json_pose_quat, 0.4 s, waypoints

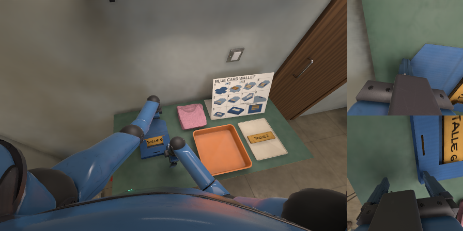R 339 43 38, -2 18 -98, 96 29 4, 93. L 635 170 13, 12 4 -99, -97 -21 -13, 0. Base. Camera 98 5 889, 54 4 -84, 7 -100 0
{"right": {"position": [0.339, 0.043, 0.038], "rotation": [0.059, -0.593, -0.801, -0.066], "gripper": 0.093}, "left": {"position": [0.635, 0.170, 0.013], "rotation": [0.054, -0.776, 0.627, -0.034], "gripper": 0.000}, "base": [0.000, 0.000, 0.000]}

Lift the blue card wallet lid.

{"right": {"position": [0.336, 0.041, 0.031], "rotation": [0.068, -0.594, -0.800, -0.053]}, "left": {"position": [0.634, 0.170, 0.016], "rotation": [0.035, -0.777, 0.627, -0.038], "gripper": 0.001}}
